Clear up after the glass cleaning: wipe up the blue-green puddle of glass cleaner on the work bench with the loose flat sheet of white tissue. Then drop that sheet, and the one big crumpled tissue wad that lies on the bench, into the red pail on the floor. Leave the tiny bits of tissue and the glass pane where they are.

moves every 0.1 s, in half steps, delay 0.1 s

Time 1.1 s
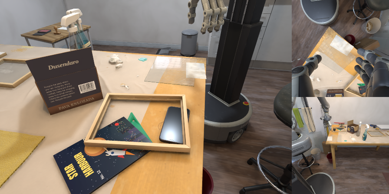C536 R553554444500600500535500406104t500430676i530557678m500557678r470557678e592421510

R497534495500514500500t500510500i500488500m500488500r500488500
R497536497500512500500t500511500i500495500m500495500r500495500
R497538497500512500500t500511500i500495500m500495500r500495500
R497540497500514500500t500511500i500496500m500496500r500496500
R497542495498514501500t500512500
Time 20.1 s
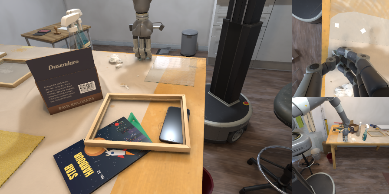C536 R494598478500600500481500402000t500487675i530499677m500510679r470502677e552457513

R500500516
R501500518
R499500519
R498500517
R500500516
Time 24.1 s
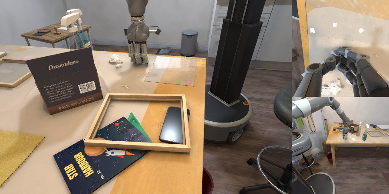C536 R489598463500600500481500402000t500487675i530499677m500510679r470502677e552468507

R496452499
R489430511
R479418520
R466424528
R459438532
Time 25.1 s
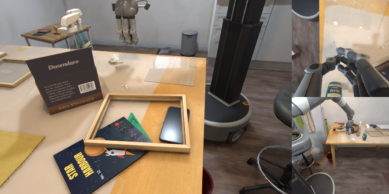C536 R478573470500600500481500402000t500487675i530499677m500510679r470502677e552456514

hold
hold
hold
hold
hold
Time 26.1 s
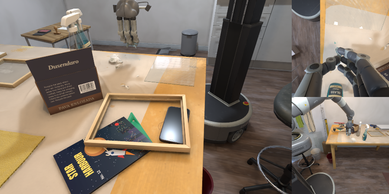C536 R479576472500600500481500402000t500487675i530499677m500510679r470502677e552455515

R534554541
R536560542
R530560533
R520558521e494520491
R508548508e494526487
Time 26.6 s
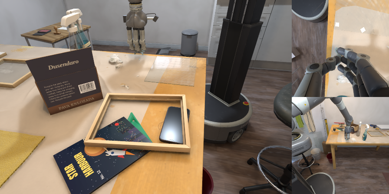C536 R487591482500600500481500402000t500487675i530499677m500510679r470502677e551454517

R504534499e492524492
R500516494e497514495
R499504490e498510492
R496500486e500508494
R496500485e500508494
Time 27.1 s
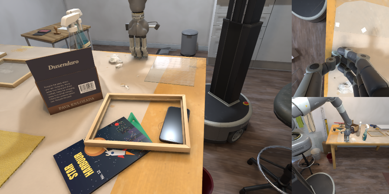C536 R489598482500600500481500402000t500487675i530499677m500510679r470502677e550459515

R498500486e498508494
R498500486
R499500488
R497500488
R496500486
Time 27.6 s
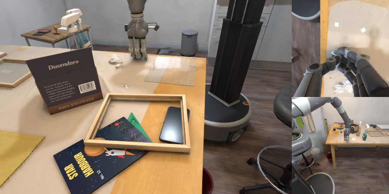C536 R488599478500600500481500402000t500487675i530499677m500510679r470502677e550461513

R496500486
R496500486
R496500486
R498500486
R499500488
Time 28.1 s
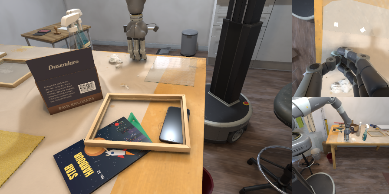C536 R487599474500600500481500402000t500487675i530499677m500510679r470502677e550463512

R496500486
R496500486
R499500488
R496500486
R496500486
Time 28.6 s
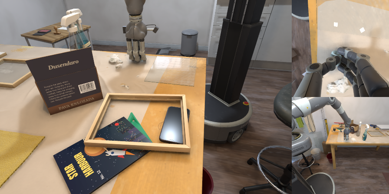C536 R486599470500600500481500402000t500487675i530499677m500510679r470502677e551465510

R497500488
R497500488
R498500486
R498500486
R496496486
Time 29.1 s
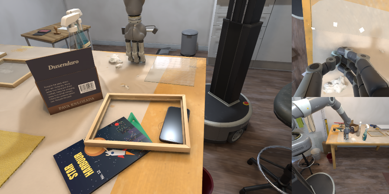C536 R486599467500600500481500402000t500487675i530499677m500510679r470502677e551468509

R497478495
R496456501
R491432506
R487422514
R480424520
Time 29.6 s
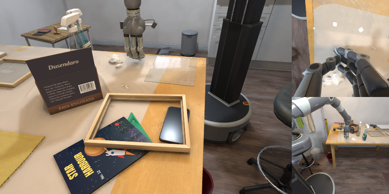C536 R484589466500600500481500402000t500487675i530499677m500510679r470502677e552463509

R476436525
R475454523
R480472518
R488486509502500499500
hold
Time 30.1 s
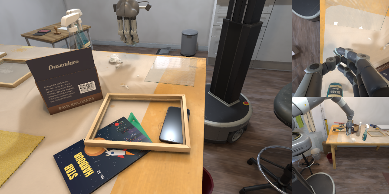C536 R478574471500600500481500402000t500487675i530499677m500510679r470502677e552455514

hold
hold
hold
hold
hold
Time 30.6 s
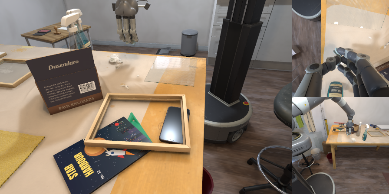C536 R478573472500600500481500402000t500487675i530499677m500510679r470502677e552455514

hold
hold
hold
hold
hold
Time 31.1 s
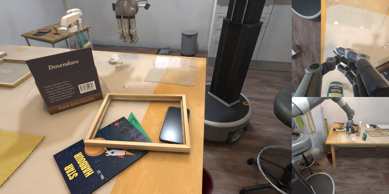C536 R478574472500600501481500402000t500487675i530499677m500510679r470502677e552455514

hold
hold
hold
hold
hold
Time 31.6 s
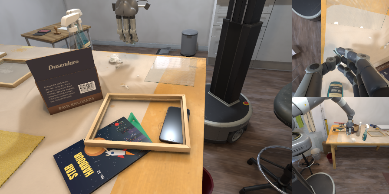C536 R478574472500600500481500402000t500487675i530499677m500510679r470502677e552455514

hold
hold
hold
hold
hold
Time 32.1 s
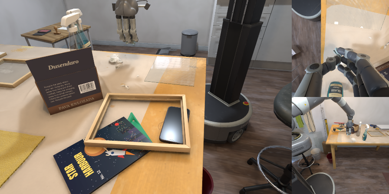C536 R478574472500600500481500402000t500487675i530499677m500510679r470502677e552455514

hold
hold
hold
hold
hold
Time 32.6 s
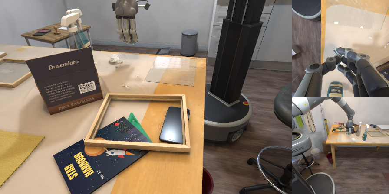C536 R478574472500600500481500402000t500487675i530499677m500510679r470502677e552455514

hold
hold
hold
hold
hold
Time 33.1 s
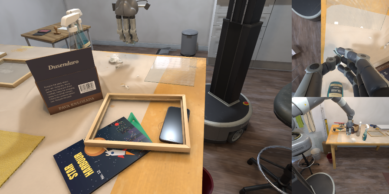C536 R478574472500600500481500402000t500487675i530499677m500510679r470502677e552455514

hold
hold
hold
hold
hold
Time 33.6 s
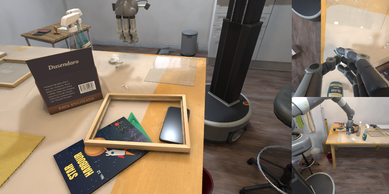C536 R478574472500600500481500402000t500487675i530499677m500510679r470502677e552455514

hold
hold
hold
hold
hold
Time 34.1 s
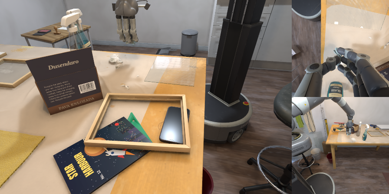C536 R478574472500600500481500402000t500487675i530499677m500510679r470502677e552455514

hold
hold
hold
hold
hold
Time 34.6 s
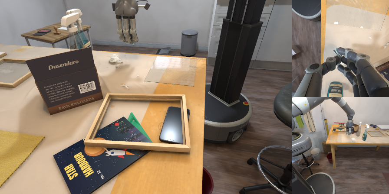C536 R478574472500600500481500402000t500488675i530499677m500510679r470502677e552455514

hold
hold
hold
hold
hold
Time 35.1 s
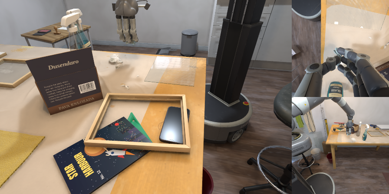C536 R478574472500600500481500402000t500488675i530499677m500510679r470502677e552455514

hold
hold
hold
hold
hold
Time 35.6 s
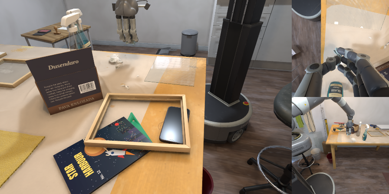C536 R478574472500600500481500402000t500488675i530499677m500510679r470502677e552455514

hold
hold
hold
hold
hold
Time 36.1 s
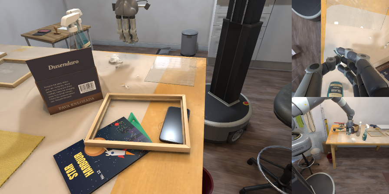C536 R478574472500600500481500402000t500488675i530499677m500510680r470502677e552455514

hold
hold
hold
hold
hold
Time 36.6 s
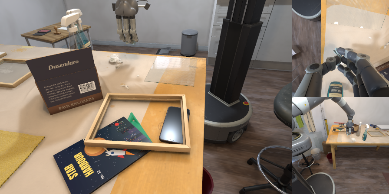C536 R478574472500600500481500402000t500488675i530499677m500510680r470502677e552455514

hold
hold
hold
hold
hold
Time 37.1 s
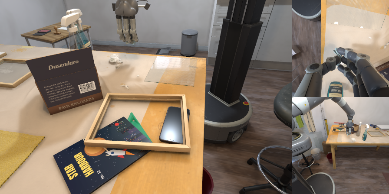C536 R478574472500600500481500402000t500488675i530499677m500510680r470502677e552455514

hold
hold
hold
hold
hold
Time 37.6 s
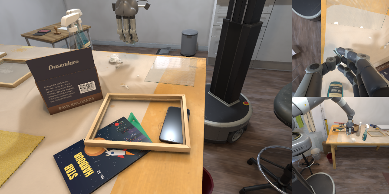C536 R478574472500600500481500402000t500488675i530499677m500510680r470502677e552455514

hold
hold
hold
hold
hold
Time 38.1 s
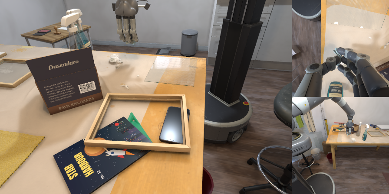C536 R478574472500600500481500402000t500488675i530499677m500510680r470502677e552455514

hold
hold
hold
hold
hold
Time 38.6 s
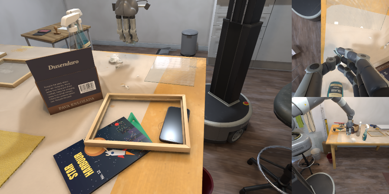C536 R478574472500600500481500402000t500488675i530499677m500510680r470502677e552455514

hold
hold
hold
hold
hold
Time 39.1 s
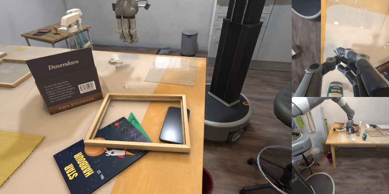C536 R478574472500600500481500402000t500488675i530499677m500510680r470502677e552455514

hold
hold
hold
hold
hold
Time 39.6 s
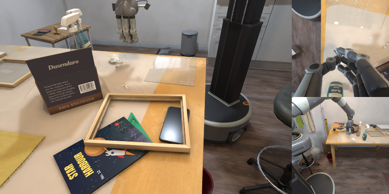C536 R478574472500600500481500402000t500488675i530499677m500510680r470502677e552455514

hold
hold
hold
hold
hold
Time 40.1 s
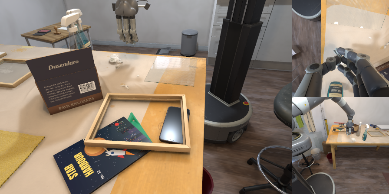C536 R478574472500600500481500402000t500488675i530499677m500510680r470502677e552455514

hold
hold
hold
Re490500517
Re482500532
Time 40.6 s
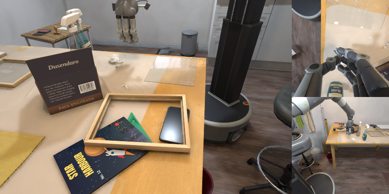C536 R478574472500600500481500402000t500488675i530499677m500510680r470502677e552455514

Re480500534
Re480502532
Re482504532
Re483506529
Re482508532
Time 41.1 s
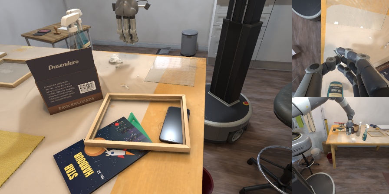C536 R478574472500600501481501402000t500488675i530499677m500510680r470502677e547456523

Re482510532
Re482512532
Re482514532
Re483514529
R506500498e486512525
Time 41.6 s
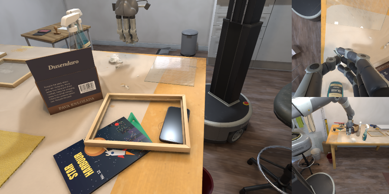C536 R478573472500600501481501402000t500488675i530499677m500510680r470502677e542459531

R520500488e497500511
R537500477
R559498464
R575500455
R583500449
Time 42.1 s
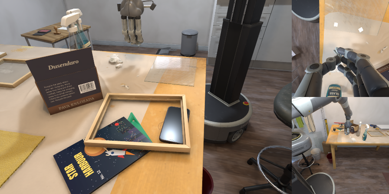C536 R486574467500600500481500402000t500488675i530499677m500510680r470502677e542457533

R591500444
R593498444498502501500
R593498444497502503500
R593500446495502505500e530470473
R593500446492500510500e534468472
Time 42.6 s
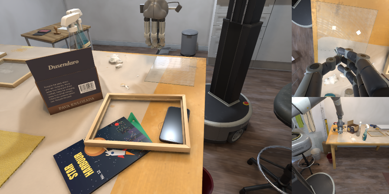C536 R511573452498600499480499402000t500488675i530499677m500510680r470502677e550448525

R593500446490500511500
R593498446490502511500
R591498446491500513500
R593500446491500513500
R595500445491502513500
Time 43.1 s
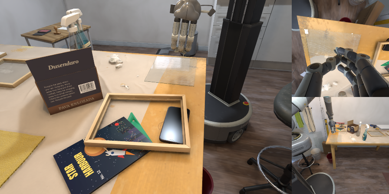C536 R537573437487599491480489403000t500488675i530499677m500510680r470502677e563439515

R593498444491502513500e569482448
R591498444491500513500e569488450
R591500446491500513500e575490449
R593500446491500513500e581494447
R595502445491500513500e583502449
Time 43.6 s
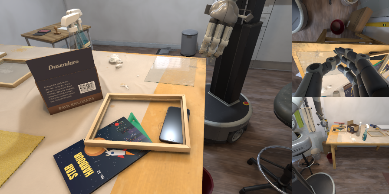C536 R562573422475595483481478404000t500488675i530499677m500510680r470502677e582435501

R593508444491502513500e583512449
R584520444491502513500e581524447
R574540445491500513500e576542442
R559562449491500513500e571558440
R528584459491500513500e561574440
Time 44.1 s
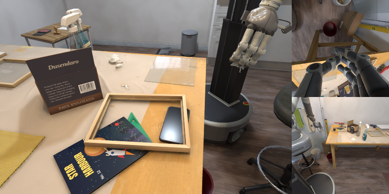C536 R587578406464590476483468407000t500488675i530499677m500510680r470502677e604440486

R500598471489500513500e549584445
R477602485489500513500e535586453
R465600493492500510500
R458600497493500506500
R454600500495500503500
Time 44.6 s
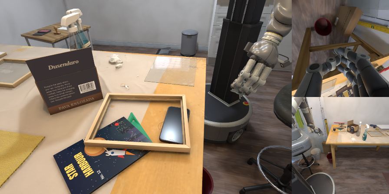C536 R586604399454584470486460410000t500488675i530499677m500510680r470502677e616463472

R454600500
R452598500498500501500
R452598500
R451598501
R451600501
